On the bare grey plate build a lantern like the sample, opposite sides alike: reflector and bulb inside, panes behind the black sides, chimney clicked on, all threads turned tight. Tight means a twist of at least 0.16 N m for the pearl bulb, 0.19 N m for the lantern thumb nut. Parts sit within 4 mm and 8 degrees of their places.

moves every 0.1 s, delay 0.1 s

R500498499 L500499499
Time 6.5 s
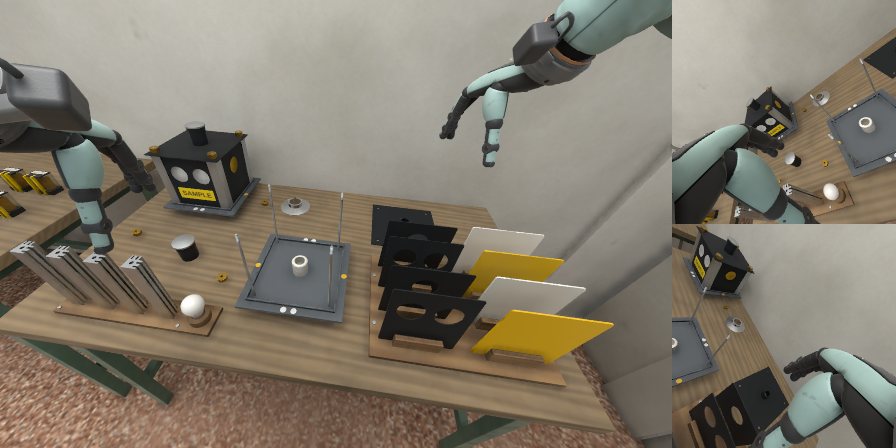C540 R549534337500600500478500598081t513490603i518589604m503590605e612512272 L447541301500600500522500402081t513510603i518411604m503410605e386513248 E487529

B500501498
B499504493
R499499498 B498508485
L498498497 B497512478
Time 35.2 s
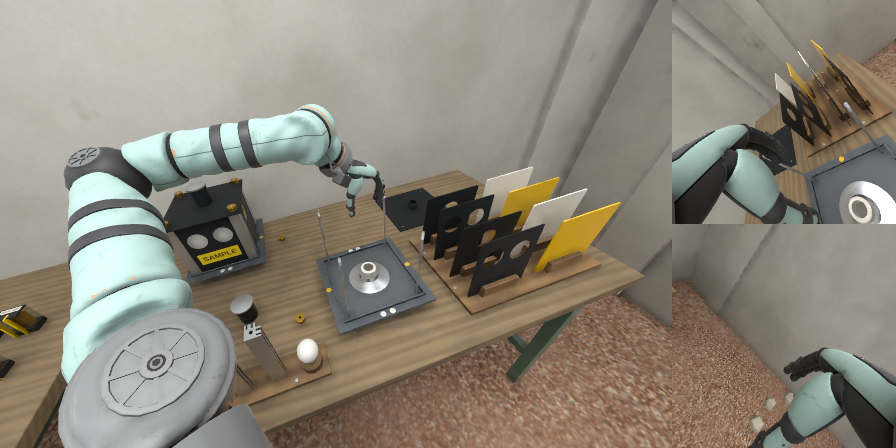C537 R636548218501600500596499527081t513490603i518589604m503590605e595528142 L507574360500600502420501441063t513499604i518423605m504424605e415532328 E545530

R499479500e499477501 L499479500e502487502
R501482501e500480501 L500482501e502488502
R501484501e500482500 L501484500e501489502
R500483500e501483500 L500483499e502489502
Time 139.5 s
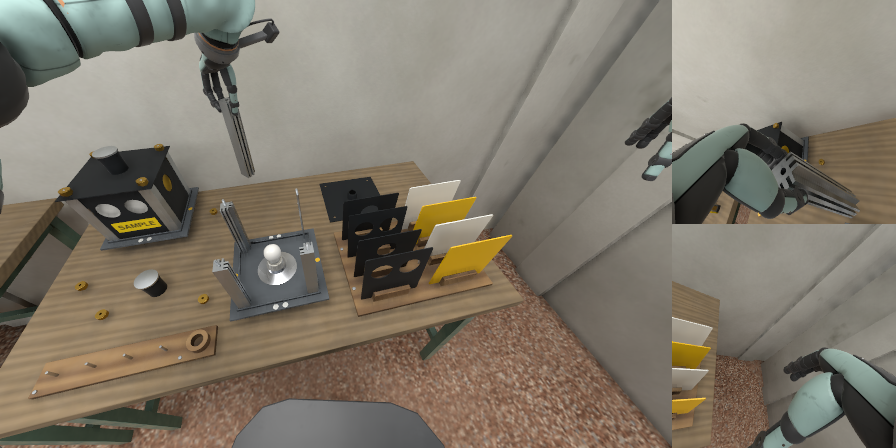C548 R607548325500600500553500585081t513490603i518589604m503590605e628525241 L444553381499600499578500438024t513481604i517445606m503444605e424514301 E502542

L510498494500524499500
L511498494500527500500
L512498494500529500500
L513497494500530499500
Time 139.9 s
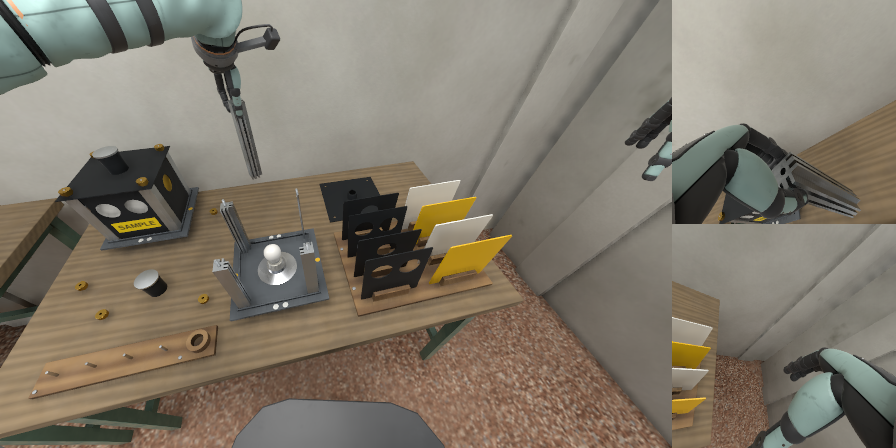C548 R607548325500600500553500585081t513490603i518589604m503590605e628525241 L449553379499600499550500413024t512481604i517445606m503444605e416515299 E502542

L513497494500530499500
L513497494500530499500
L513498494500529499500
L513498494500529499500
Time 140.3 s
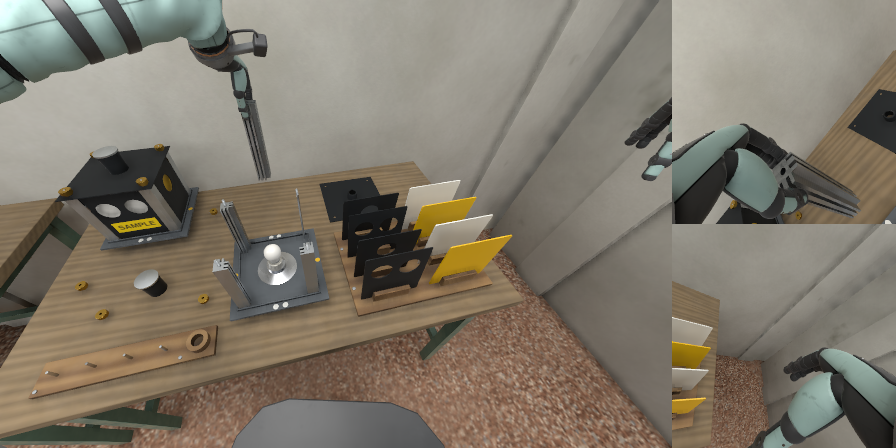C548 R607548325500600500553500585081t513490603i518589604m503590605e628525241 L455553377499600500506500400024t512481604i517445606m503444605e408519298 E502542

L513498494500530499500
L513498494500530500500
L513497494500529500500
L513497494500529499500
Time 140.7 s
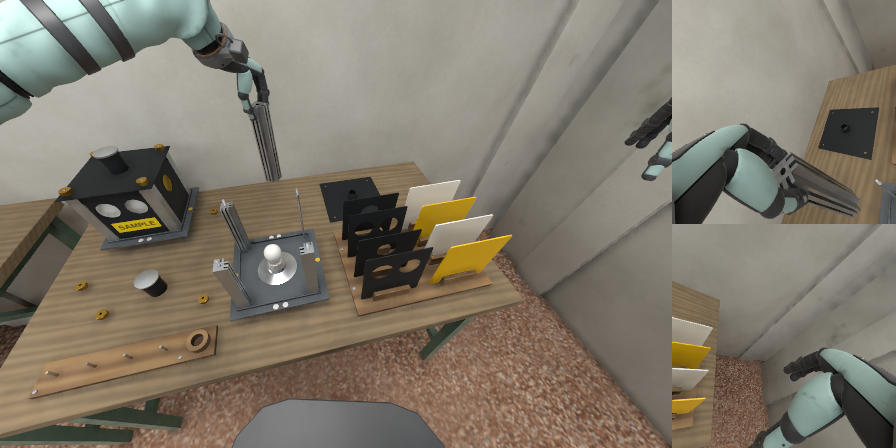C548 R607548325500600500553500585081t513490603i518589604m503590605e628525241 L461553375500600500462500407024t512481604i517445606m503444605e405524298 E502542

L513498494500530499500
L513498493500530500500e511509508
L513498494500529500500
L513497494500528500500
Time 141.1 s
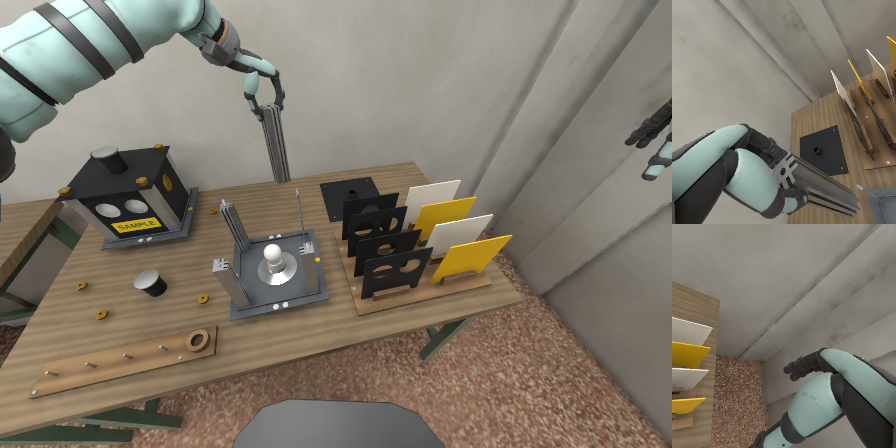C548 R607548325500600500553500585081t513490603i518589604m503590605e628525241 L467552373500600500426500433024t512481604i517445606m503444605e407529301 E502542

L512498494500527500500
L510501495500524500500
L508502495500520500500
L505504496500514500500
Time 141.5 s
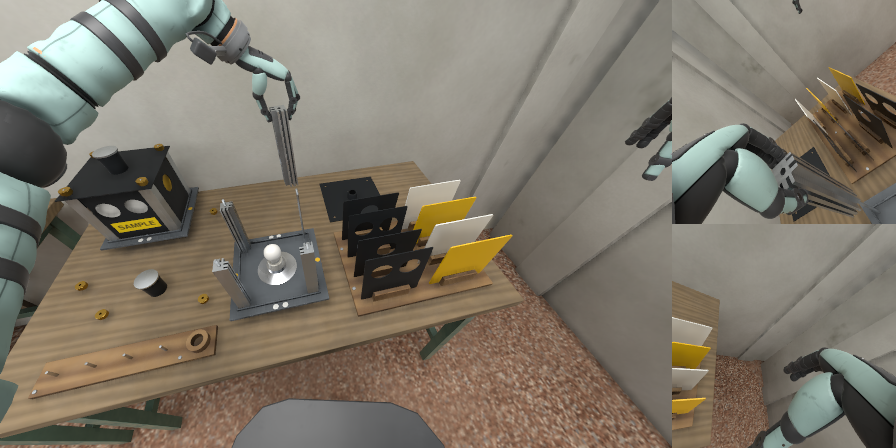C548 R607548325500600500553500585081t513490603i518589604m503590605e628525241 L472553371500600500406500466024t512481604i517445606m503444605e415532305 E502542

L503505497500508500500
L501504497500504500500
L499501498500502500500
L499500498
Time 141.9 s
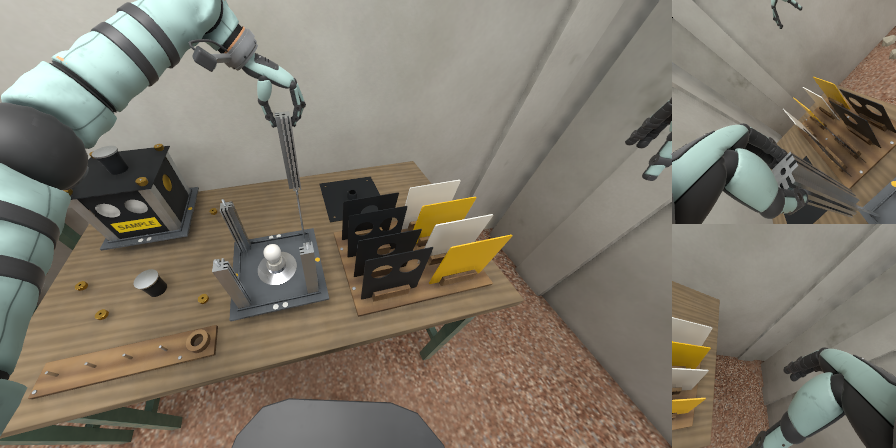C548 R607548325500600500553500585081t513490603i518589604m503590605e628525241 L474556370500600499403500477024t512481604i517445606m503444605e418534307 E502542

hold
hold
hold
L499499498
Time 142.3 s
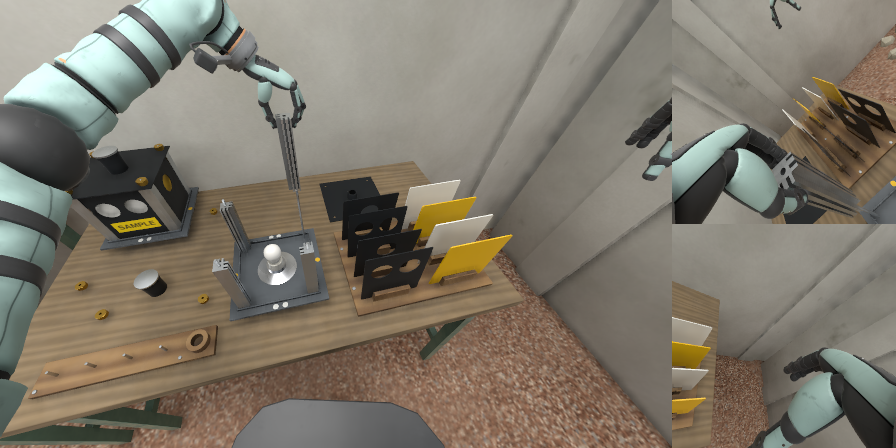C548 R607548325500600500553500585081t513490603i518589604m503590605e628525241 L474556370500600499403500478024t512481604i517445606m503444605e418535307 E502542

L500500498
L500501499501499500500
L500503499
L500503498
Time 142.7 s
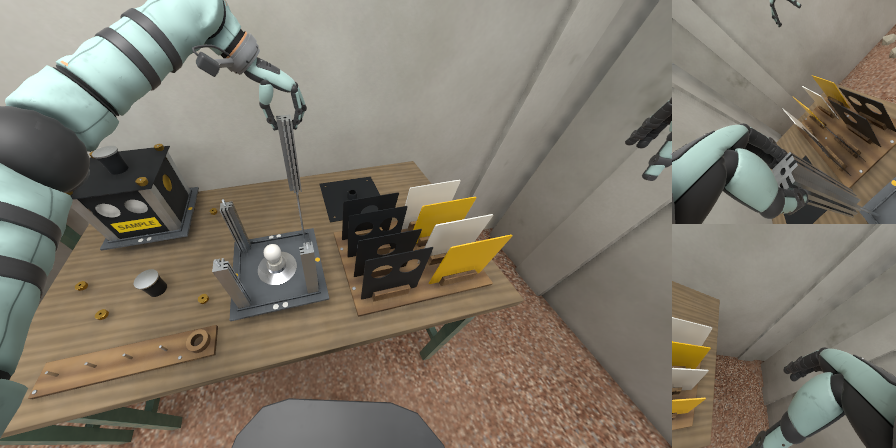C548 R607548325500600500553500585081t513490603i518589604m503590605e628525241 L474558370500600500403500477024t512481604i517445606m503444605e418535307 E502542

L499503498
L499502498
L499500498
L499499498
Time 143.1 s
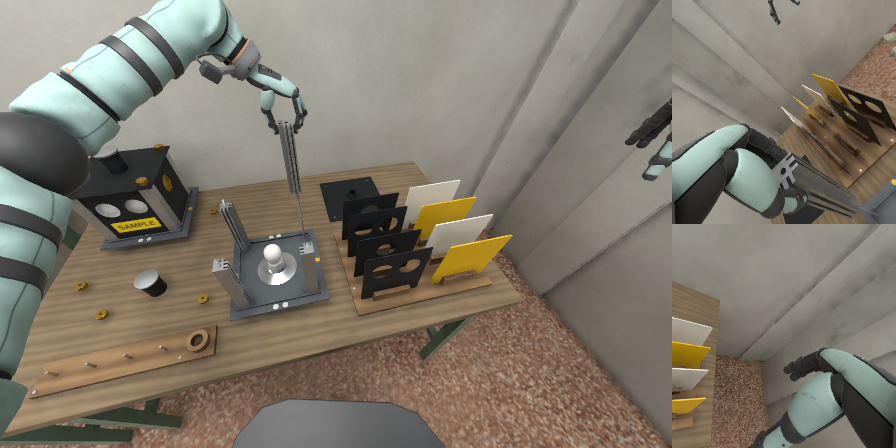C548 R607548325500600500553500585081t513490603i518589604m503590605e628525241 L475560370500600500403500477024t512481604i517445606m503444605e417537307 E502542

hold
hold
hold
hold
L498511500499500500500
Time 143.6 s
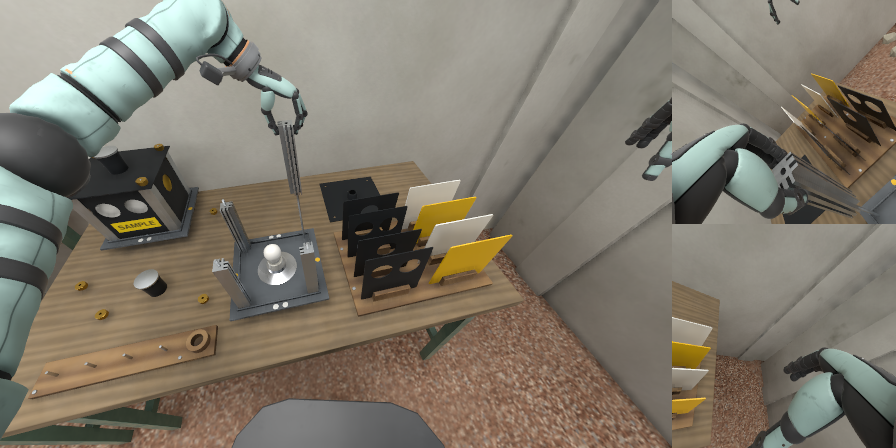C548 R607548325500600500553500585081t513490603i518589604m503590605e628525241 L475560370500600500403500477024t512481604i517445606m503444605e417537307 E502542

L498525502498500499500
L498538502
L498547501499500500500e497524501
L499550500499500500500e498526500
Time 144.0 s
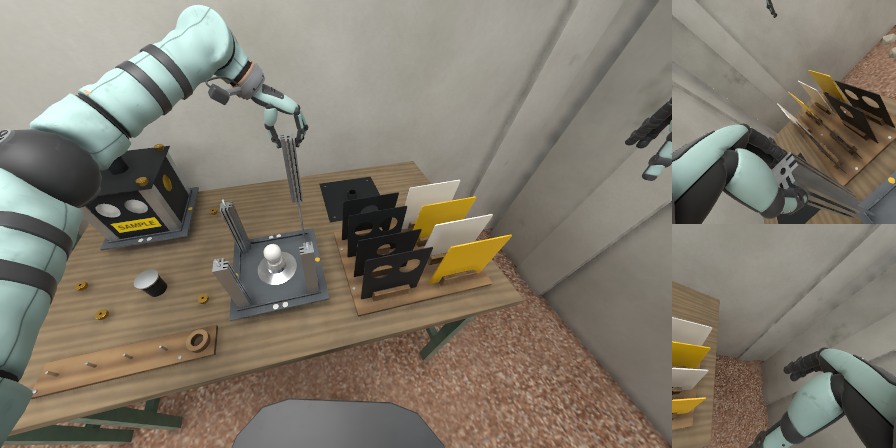C548 R607548325500600500553500585081t513490603i518589604m503590605e628525241 L474570371501600498403500477024t512481604i517445606m503444605e416543308 E502542

L499550499e499528500
L499549498e500528499
L499545498e501525499
L499534498e503519499
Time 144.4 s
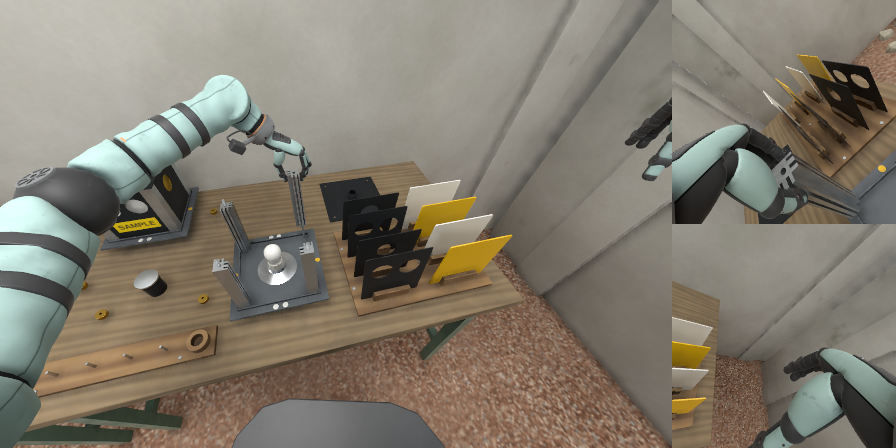C548 R607548325500600500553500585081t513490603i518589604m503590605e628525241 L474594372501600497403500477024t512481604i517445606m503444605e415555307 E502542

L499523499e504514500
L499514499e504508500
L499510498
L500504498
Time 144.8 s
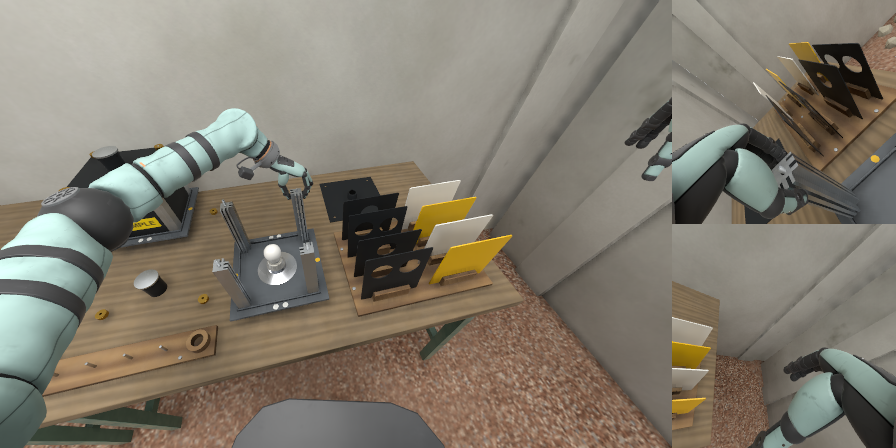C548 R607548325500600500553500585081t513490603i518589604m503590605e628525241 L474605372501600497403500477024t512481604i517445606m503444605e415561306 E502542

hold
L499497499
hold
Lt501488497i500510497m500503499
L499498498t500496499i500503499m500501499
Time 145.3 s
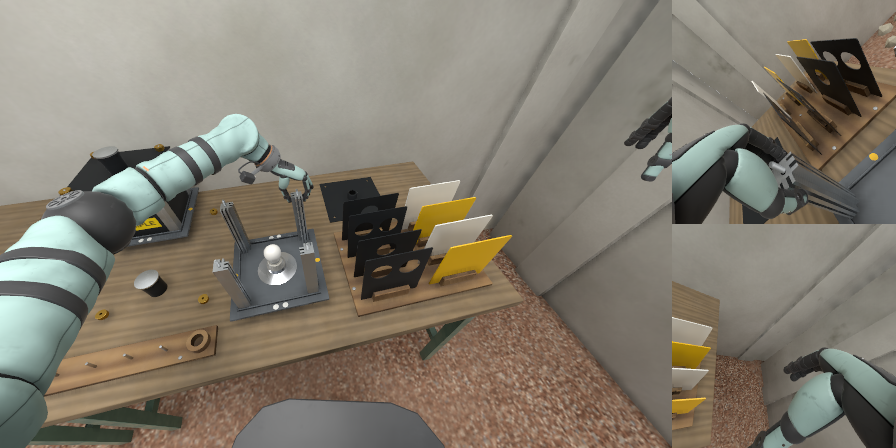C548 R607548325500600500553500585081t513490603i518589604m503590605e628525241 L474608372500600497403500477024t512481604i517445606m503444605e415562306 E502542

Lt500501500i500499500m500499500
L499498499t500501500m500499500
Lt500502500i500498500m500498500
Lt500502500i500498500m500497500
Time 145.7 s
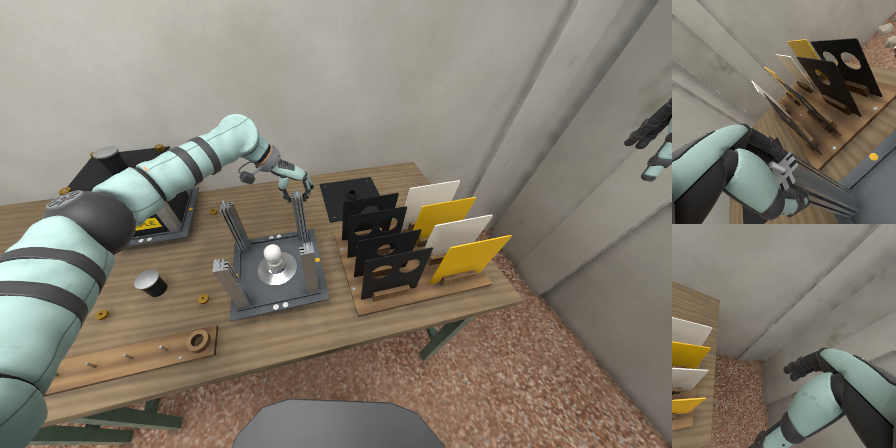C548 R607548325500600500553500585081t513490603i518589604m503590605e628525241 L474608372501600497403500477028t512483604i517443606m503442605e415562307 E502542

Lt500504500i500496500m500496500
L499497498t500502500i500495500
L499493498t501500500m500498500
L500483499
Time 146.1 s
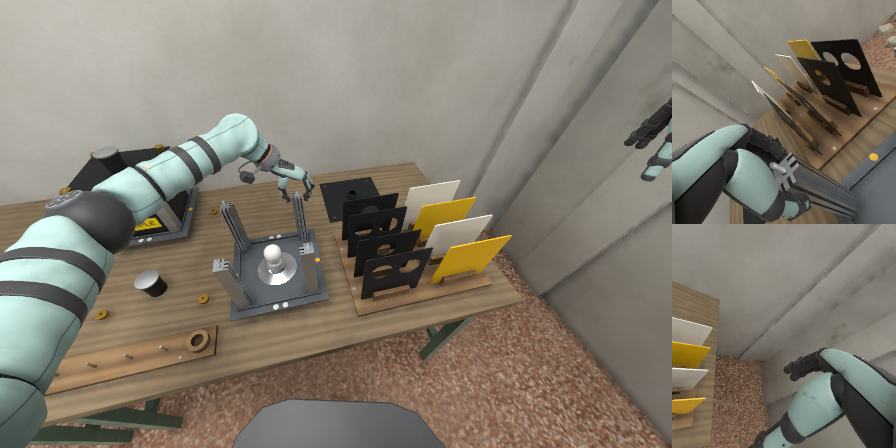C548 R607548325500600500553500585081t513490603i518589604m503590605e628525241 L474607372500600497403500477035t512486604i518438606m503438605e415562307 E502542

L499473499
L495464497500499500500t500499500
L490459493500498500500
L477467486500494500500
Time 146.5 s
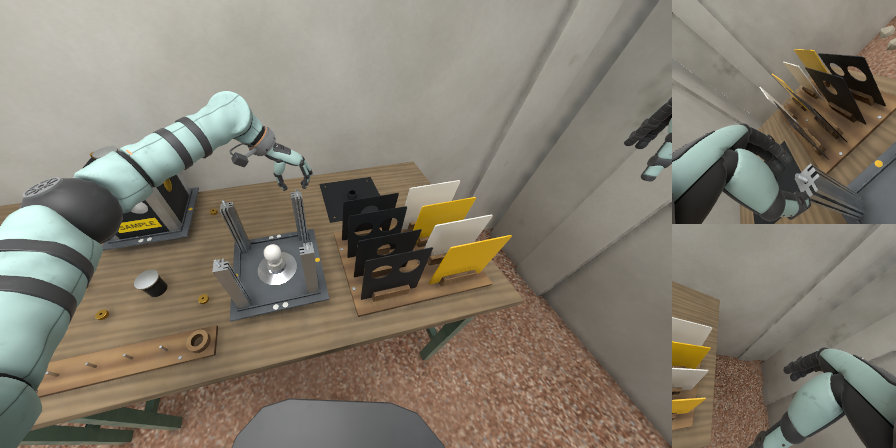C548 R607548325500600500553500585081t513490603i518589604m503590605e628525241 L473595371500600497403500476035t513484604i518437606m503438605e413557307 E502542

L463477480500491500500
L454484476500489500500
L451486474500488500500e455487468
L451486474500488500500e458485464
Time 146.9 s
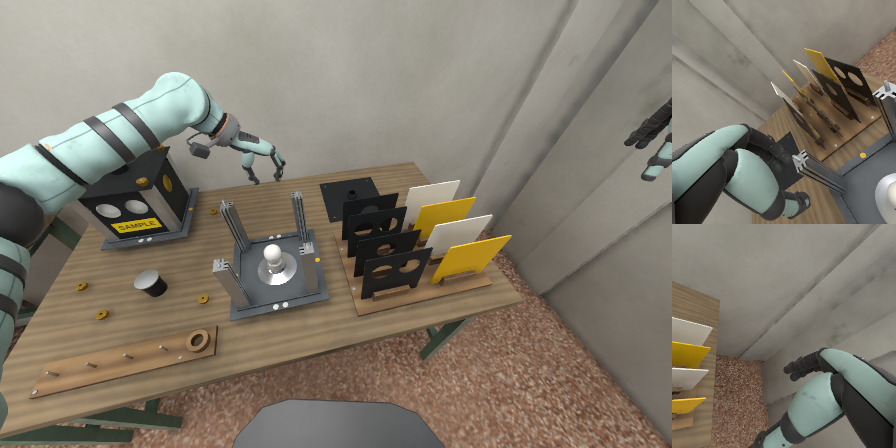C548 R607548325500600500553500585081t513490603i518589604m503590605e628525241 L460586364500600498407500464034t513484604i518437606m503438605e397551298 E502542

L452486474500488500500
L452486474500488500500
L452487475500488500500
L452486475499488500500
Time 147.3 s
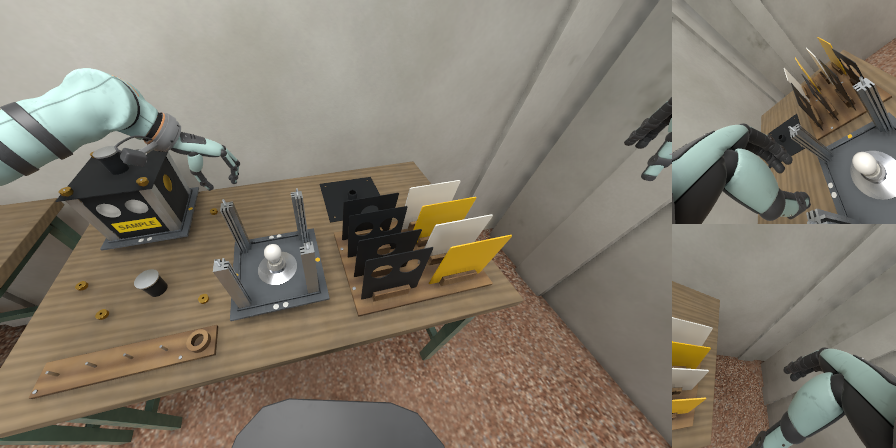C548 R607548325500600500553500585081t513490603i518589604m503590605e629525241 L436580352501600500416500446034t513484604i518437606m503438605e380544282 E502542

L452486474499488500500
L451486474500488500500
L452486474500488501500
L454486475500488501500
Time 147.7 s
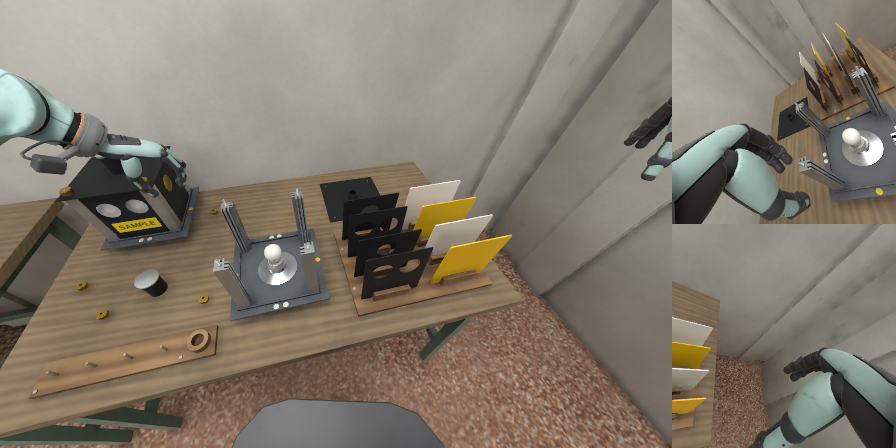C548 R607548325500600500553500585081t513490603i518589604m503590605e629525241 L415574342501600500427501431034t513484604i518437606m503438605e371536262 E502542

L457487477500488500500
L467490482499491500500
L477493487499494501500
L488496493
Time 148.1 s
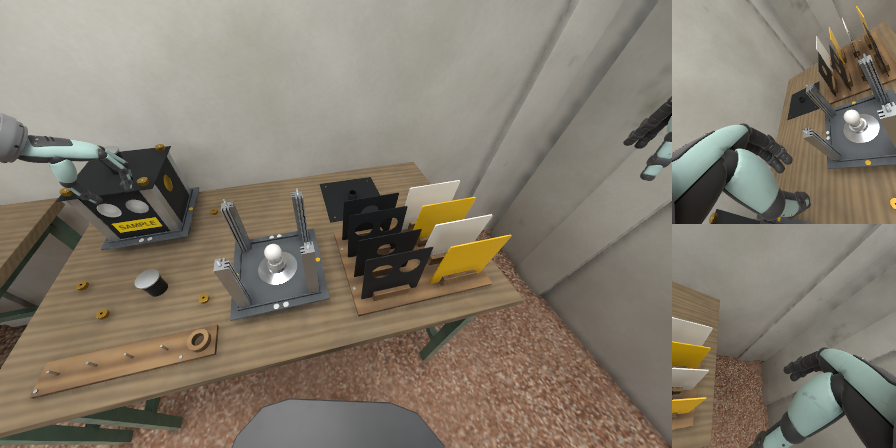C547 R607548325500600500553500585081t513490603i518589604m503590605e629525242 L400570334501600500438501422034t513484604i518437606m503438605e369528246 E502542

hold
hold
L501498499
hold
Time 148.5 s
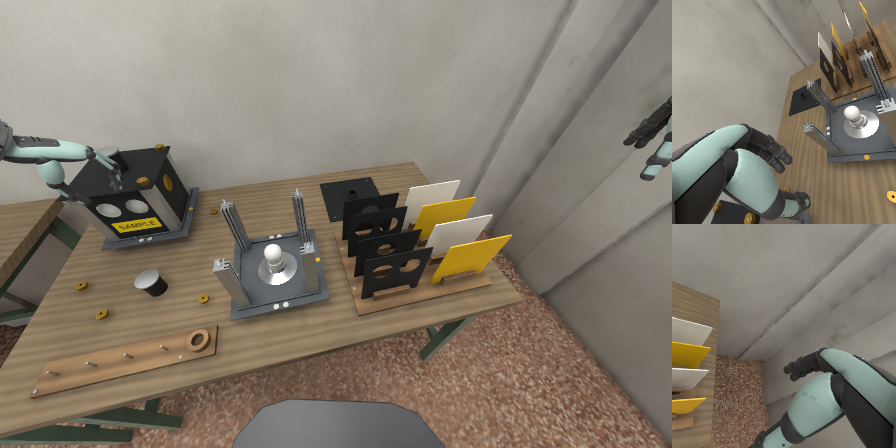C548 R607548325500600500553500585081t513490603i518589604m503590605e629525242 L397569333500600500440500420034t513484604i518437606m503438605e369526244 E502542

R499499499500500501500
R495501500501500504500
R489504502502500508500
R482506504502501513500
R476507506503502518500
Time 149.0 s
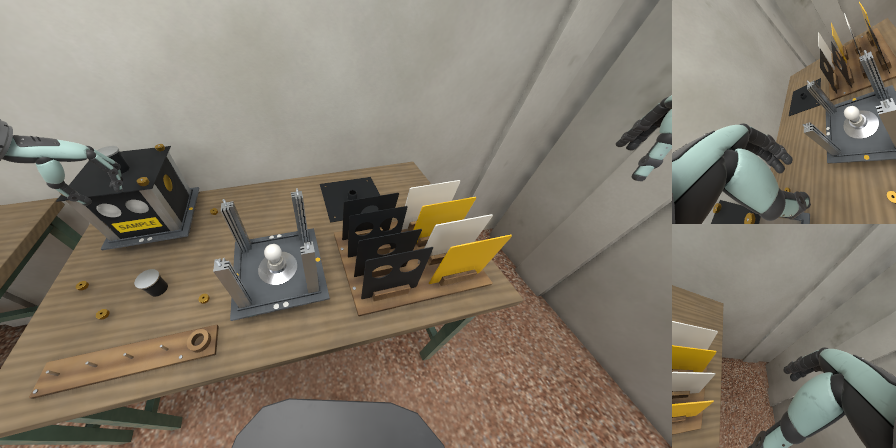C548 R606549326496600501553502585081t513490603i518589604m503590605e629525242 L397569333500600500440500420034t513484604i518437606m503438605e369526244 E502542

R470508506503503523500
R463507506503504529500
R458504506502506535500
R455499505499510541500
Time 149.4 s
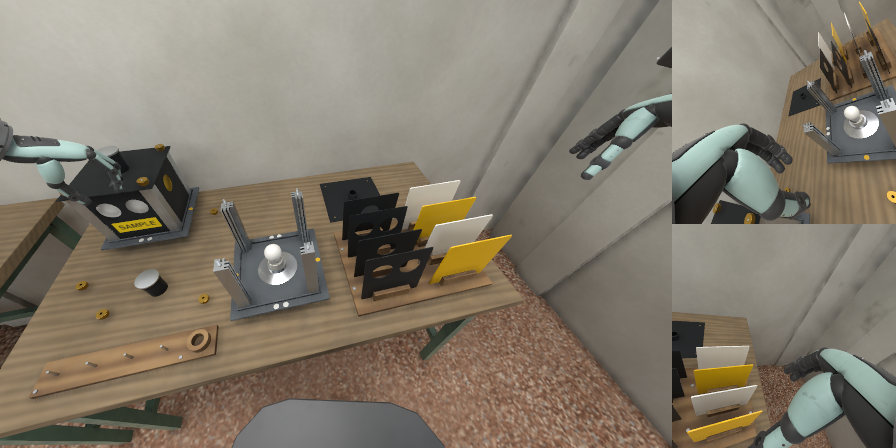C548 R590553329461592506553517583081t513490603i518589604m503590605e629526243 L397569333500600500440500420034t513484604i518437606m503438605e369526244 E502542

R454492505496513547500
R455485507493517553500
R461478509488521558500
R471472511483524562500
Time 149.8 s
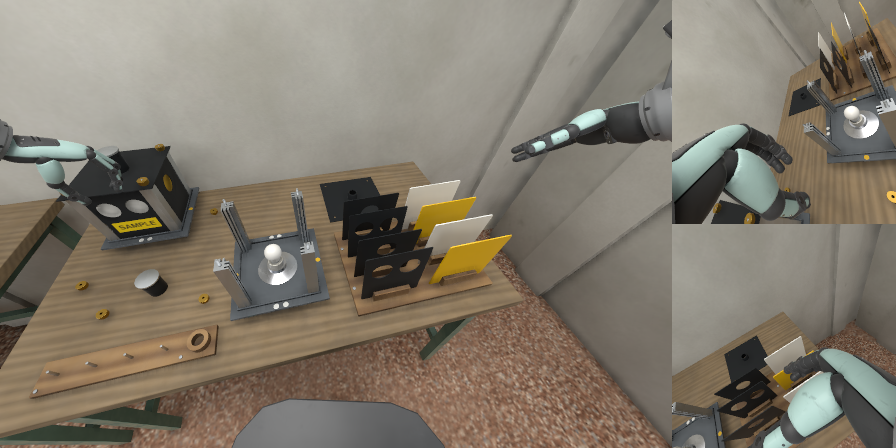C548 R571550332418556513546550573081t513490603i518589604m503590605e630529243 L397569333500600500440500420034t513484604i518437606m503438605e369526244 E502542

R484470516478527565500
R500471521473529569500
R514475525470529570500e503513502
R521480528470527571500
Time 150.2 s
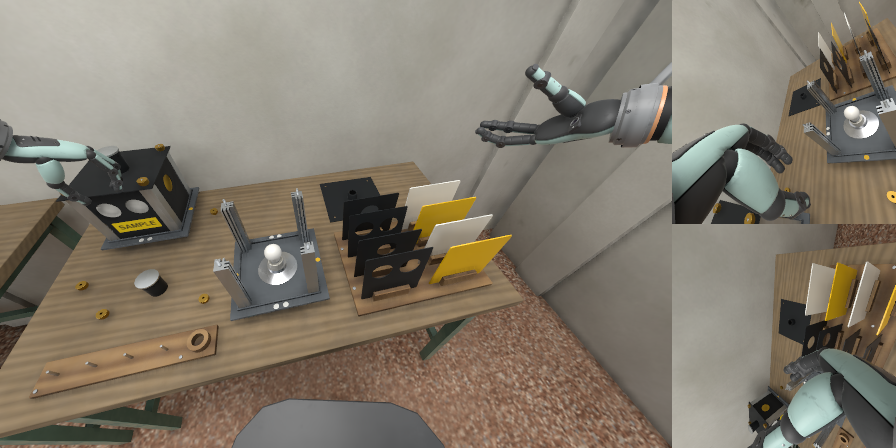C548 R560536340413478544498591542081t513490603i518589604m503590605e630531243 L397569333500600500440500420034t513484604i518437606m503438605e369526244 E502542

R523488527470524572500
R526500526469522571500
R530516522467522569500
R531532516465522566500
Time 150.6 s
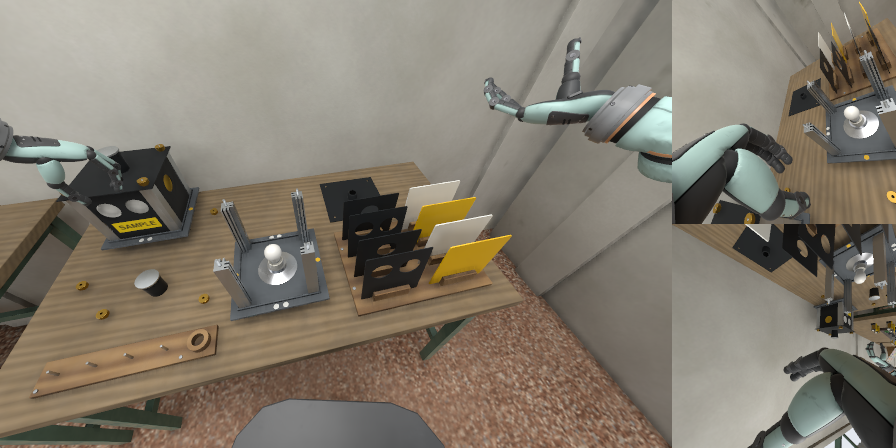C548 R574529355495455589415548520081t513490603i518589604m503590605e631541248 L397569333500600500440500420034t513484604i518437606m503438605e369526244 E502542

R528545508465521563500e500532508
R522553500465521558500e499534507
R516558492464521552500e499530504
R509556484466519547500e498527501
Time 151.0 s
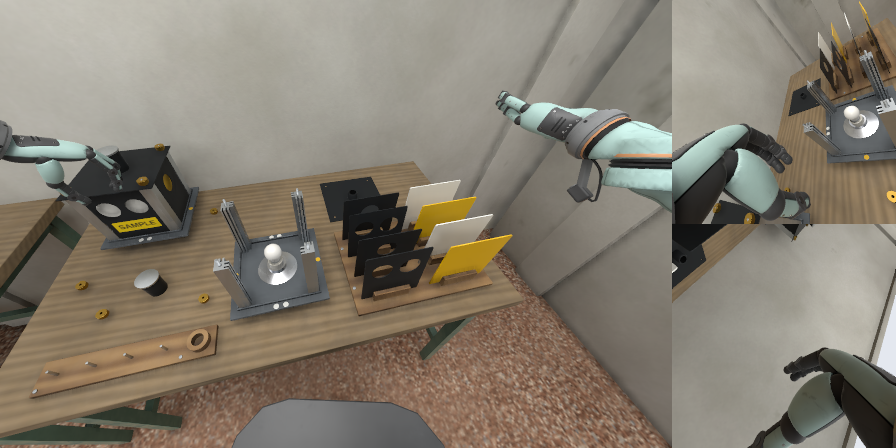C548 R587550360538525589414475544081t513490603i518589604m503590605e632553251 L397569333500600500440500420034t513484604i518437606m503438605e369526244 E502542

R503553479468518541500e499526498
R499546475470516534500e498522498
R495540474473514529500e498520498
R494531475476511524500e498518497
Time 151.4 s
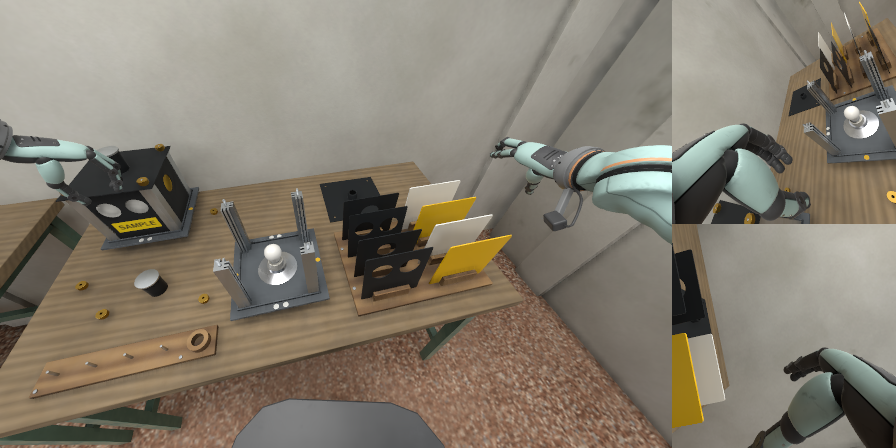C548 R589573352526577558448461576081t513490603i518589604m503590605e631564250 L397569333500600500440500420034t513484604i518437606m503438605e369526244 E502542

R494524477480509519500e497514499
R495517481484507514500e498509499
R496512485488505510500e499507499
R498506491493503506500e499505500
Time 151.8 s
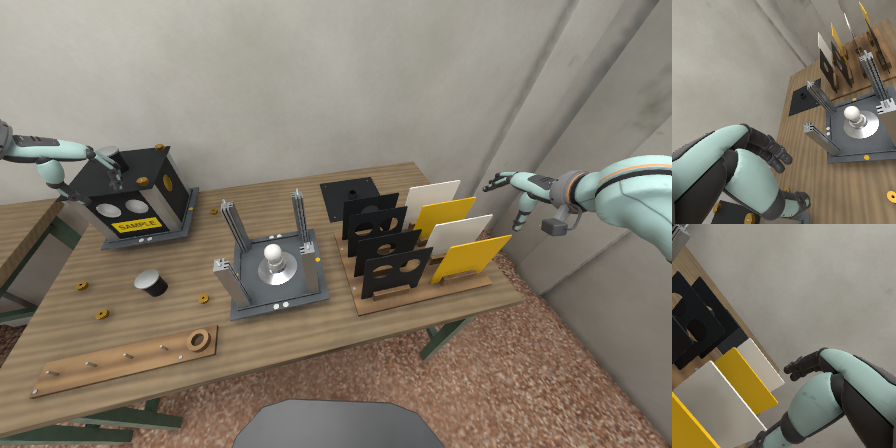C548 R585588340501597523475478594081t513490603i518589604m503590605e630570248 L397569333500600500440500420034t513484604i518437606m503438605e369526244 E502542

R499501496
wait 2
R500499499500500500500
hold
R500501499t500504501i500497501m500496500
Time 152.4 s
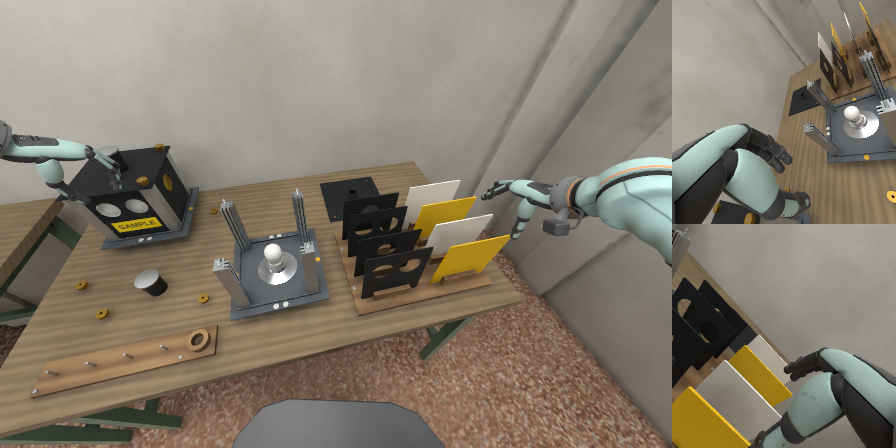C548 R584590337496598517478483596081t513490603i518589604m503590605e630571248 L397569333500600500440500420034t513484604i518437606m503438605e369526244 E502542

R500509499t500509501i500491501m500490500
R500519499t500511501i500489501m500488500
R501527499t500513500i500488500m500488500
R501529499t500511500i500489500m500488500
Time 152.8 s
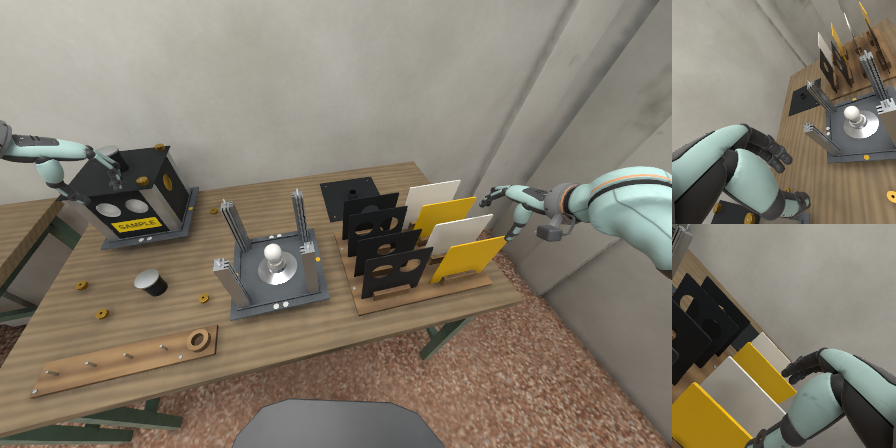C548 R584593337496598517478483596075t513496605i518583606m503583605e630574247 L397569333500600500440500420034t513484604i518437606m503438605e369526244 E502542

R500523498t500511500i500489500m500488500
R500514498t500513500i500489500m500488500
R500506499t500512500i500489500m500488500
Rt500511500i500488500m500488500
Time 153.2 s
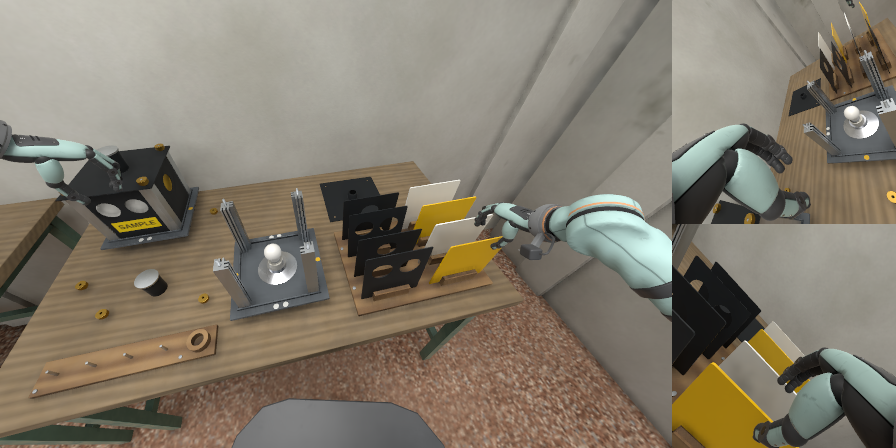C548 R584605337496598517478483596043t513511605i518567606m503567605e628580245 L397569332500600500440500420034t513484604i518437606m503438605e369526244 E502542

Rt500510500i500494500m500495500
Rt500503500i500494500m500495500
Rt500504500i500496500m500497500
Rt500506498i500494498m500497499
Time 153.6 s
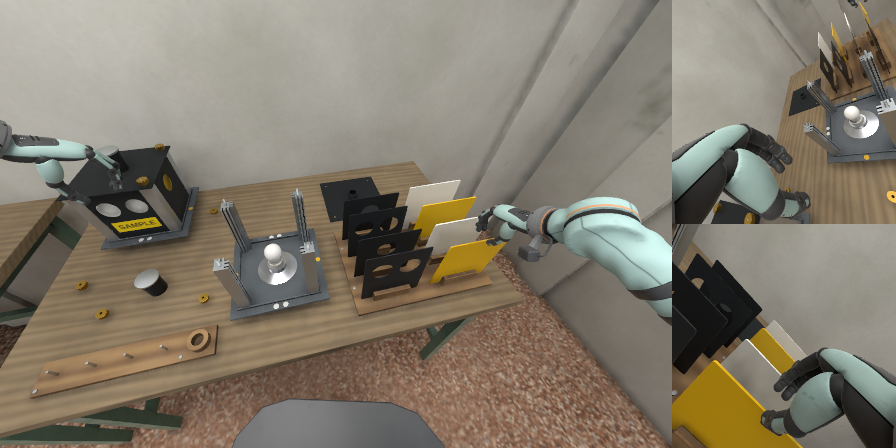C548 R584606337496598517478483596023t513522605i518557606m504557605e628581245 L397569333500600500440500420034t513484604i518437606m503438605e369526244 E502542

R501499499t500500499i500498500m500499500
Rt500505499i500496499m500498499
R501498499t501515495i500490497m500494498
Rt503526489i499483493m500490496
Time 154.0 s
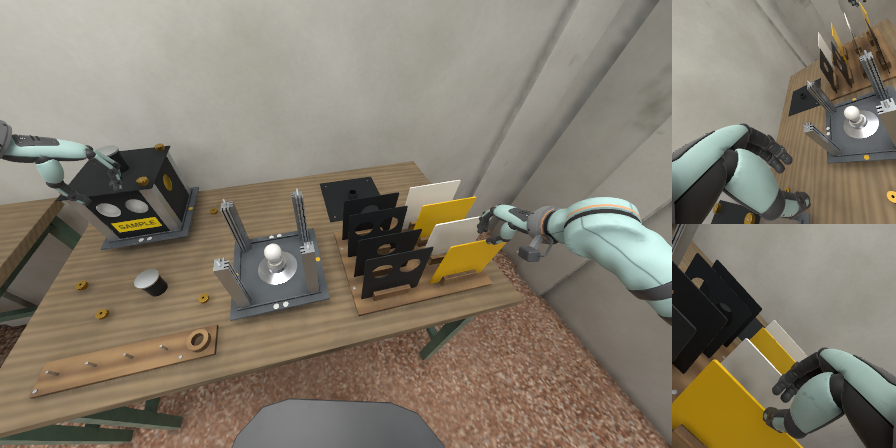C548 R584606337496598517478483596016t513525604i518552605m504554605e628581245 L397569333500600500440500420034t513484604i518437606m503438605e369526244 E502542

Rt500496501i500504501m500501501
Rt499488504
R501504498
R501510498
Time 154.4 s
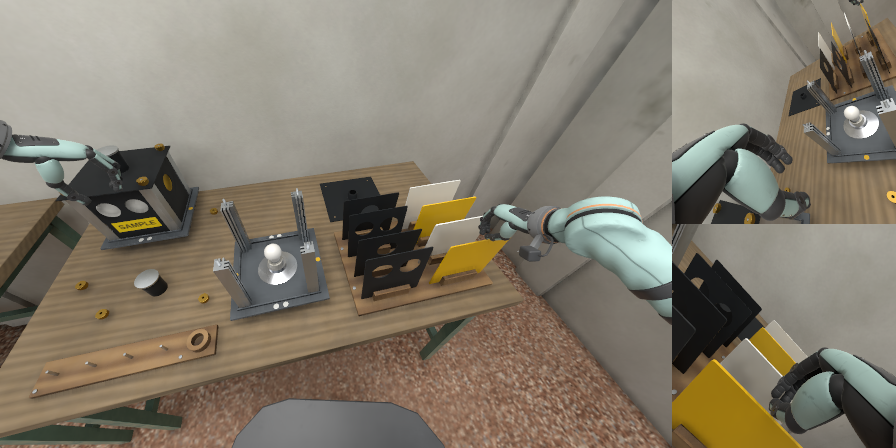C548 R584606337496598517478483596001t513535601i517548604m503549604e628581245 L397569333500600500440500420034t513484604i518437606m503438605e369526244 E502542

R501512499
R501512499t500501500i500499500m500499500
R500508499t500505500i500496500m500495500
R500503499
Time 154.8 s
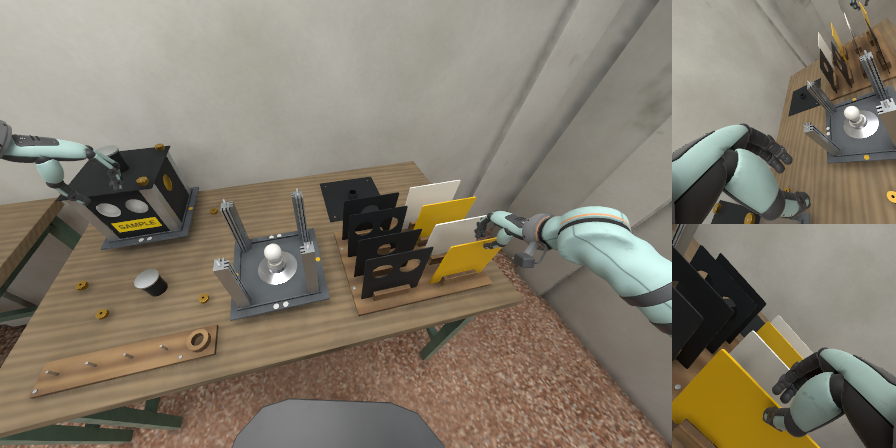C548 R585610337496598517478483596015t512525604i518553605m504553605e627584243 L397569333500600500440500420034t513484604i518437606m503438605e369526244 E502542

Rt500504500i500495500m500495500e498504500
Rt500504500i500495500m500495500
Rt500504500i500495500m500495500
Rt500504500i500495500m500495500
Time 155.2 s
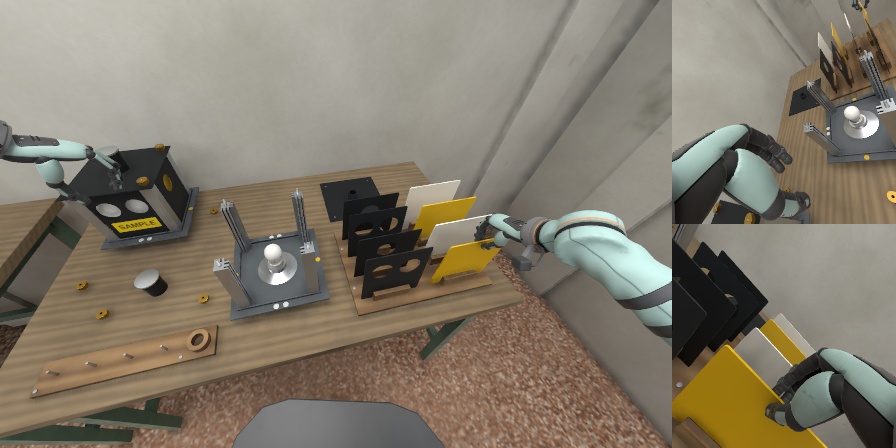C548 R585612337496598517478483596005t513530604i518548605m504548605e626585243 L397569333500600500440500420034t513484604i518437606m503438605e369526244 E502542

Ri500495500m500499500
Rt502519492i499488494m500494496
Rt505534479i498478486m501488492
Rt507541470i498474481m501485490
